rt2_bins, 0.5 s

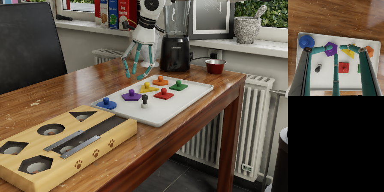R 660 -298 92, 34 -5 -94, -35 -93 -8, 30, tips 0 -21 200, 19 11 200, -18 10 199. Base. Camera -46 581 430, 56 -75 -35, -80 -60 0

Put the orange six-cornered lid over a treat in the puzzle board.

0 131 42 127 140 125 60 211 128 128 128 128 128 128 128 128 128 128 128 128
